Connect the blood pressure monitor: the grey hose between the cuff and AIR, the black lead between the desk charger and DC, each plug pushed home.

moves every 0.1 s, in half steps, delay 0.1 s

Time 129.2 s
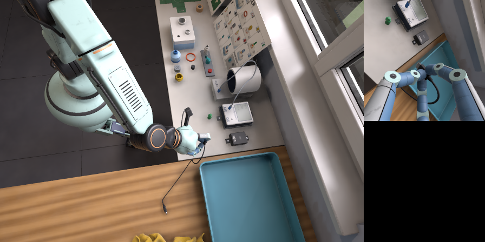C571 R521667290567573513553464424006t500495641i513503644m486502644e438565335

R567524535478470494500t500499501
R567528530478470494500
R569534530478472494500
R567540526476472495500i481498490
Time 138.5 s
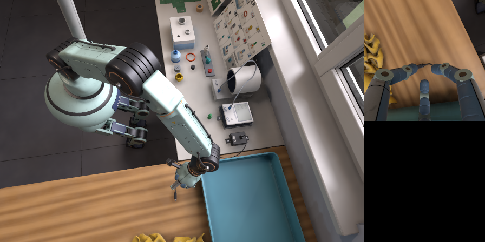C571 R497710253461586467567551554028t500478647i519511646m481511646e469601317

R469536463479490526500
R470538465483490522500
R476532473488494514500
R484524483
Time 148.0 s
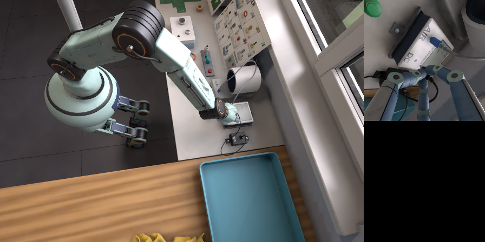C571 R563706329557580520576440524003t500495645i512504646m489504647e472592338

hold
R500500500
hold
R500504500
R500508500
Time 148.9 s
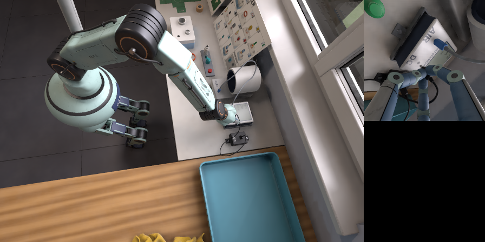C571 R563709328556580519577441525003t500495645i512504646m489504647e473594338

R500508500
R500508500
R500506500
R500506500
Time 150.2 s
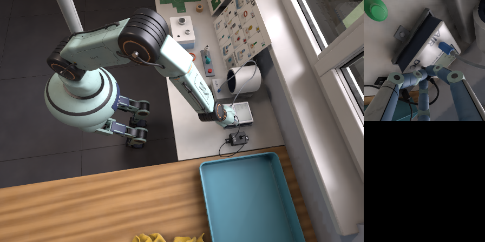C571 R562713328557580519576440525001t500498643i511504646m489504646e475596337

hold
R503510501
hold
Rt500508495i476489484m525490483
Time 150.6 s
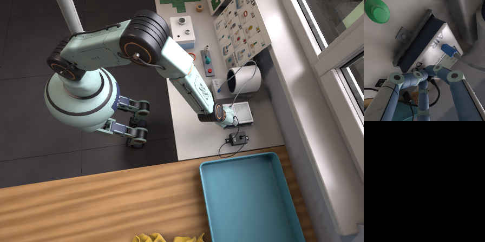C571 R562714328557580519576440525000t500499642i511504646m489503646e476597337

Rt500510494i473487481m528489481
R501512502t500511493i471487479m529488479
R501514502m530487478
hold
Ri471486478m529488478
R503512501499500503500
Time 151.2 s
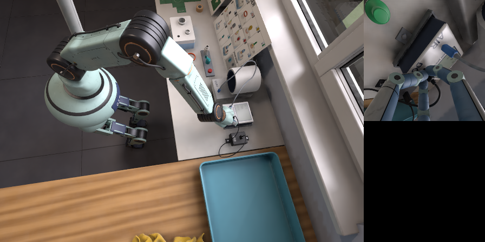C571 R562714328557580519576440525000t500499642i511504646m489504646e476597337

hold
hold
R503508501t500510494i471487479m530488479
R503504501
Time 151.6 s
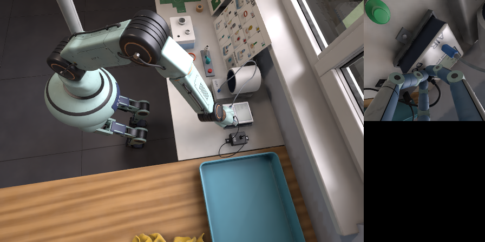C571 R562714328556580519576441525000t500499642i511504646m489504646e476597337

R503498501
R503496501i470488477m530488478
R501496502
hold
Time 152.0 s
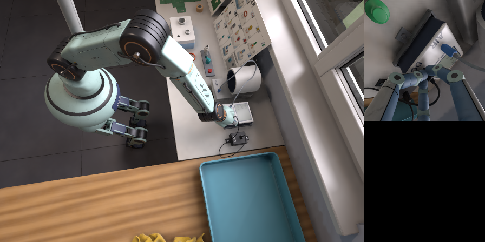C571 R562714328556581519577441525000t500498643i511503646m489503646e475596337

hold
Rt500508495i476490484m524490484
Rt500503499i491497496m509497496
Rt500499500i501501500m499501500
Rt500497500i502502500m498502500
Rt500495499i504503499m496503499
Rt500483501i509508499m491507499
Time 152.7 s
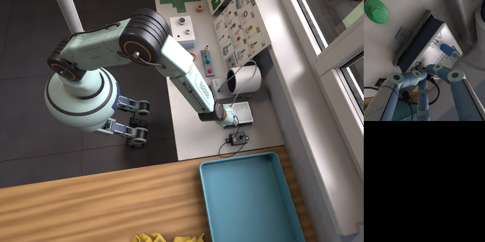C571 R562713328556581519577441525005t500496644i513504647m487504647e475596337

Rt500483503i508507500m492507500
Rt500488503i503504501m496505501
Rm500502501
Rt500494502
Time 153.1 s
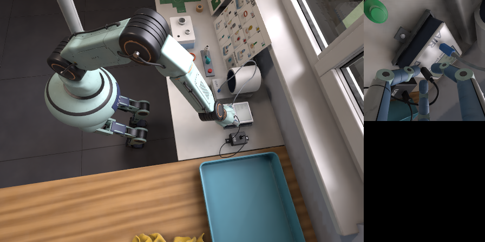C571 R562713328556581519577441525026t500483644i521511646m480510646e475596338

Rt500493503m501500500
R495496498t500492503
R487488495
R480474493t500492503
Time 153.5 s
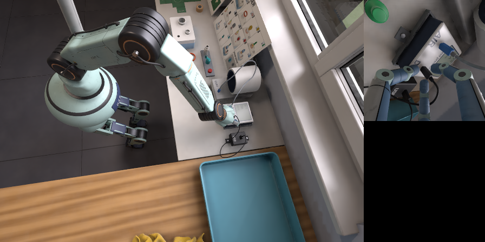C571 R562712328556581519577441525027t500479646i519511647m481511647e475596338

R475462491
R470452491t500502500
R468442490t500504499
R465432489
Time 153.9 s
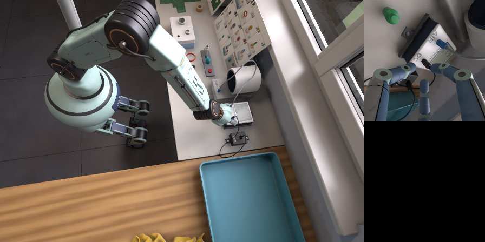C571 R556703326556581519577441525030t500475648i519511647m481511647e469589338

R465426489t500502499
R465426489
R465430489
R473446492
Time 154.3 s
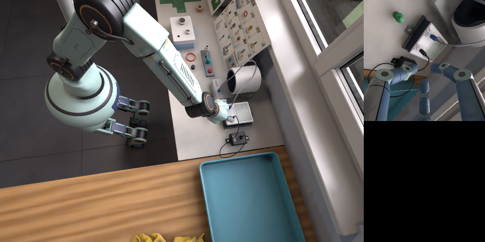C571 R548687323556581519577441525028t500478647i519511647m481511647e459577340

R485466495
R495484498
hold
R500500500
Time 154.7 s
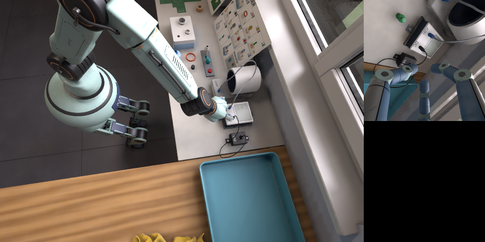C571 R545681322556581519577441525028t500478647i519511647m481511647e453572341

hold
hold
hold
hold
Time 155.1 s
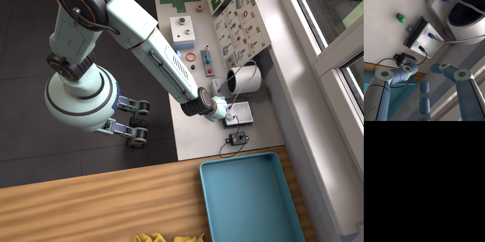C571 R545681322556581519577441525028t500478647i519511647m481511647e453572341

hold
hold
hold
hold
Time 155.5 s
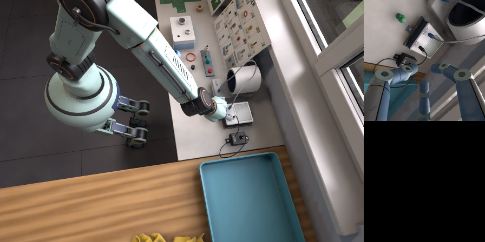C571 R545681322556581519577441525028t500478647i519511647m481511647e453572341

done
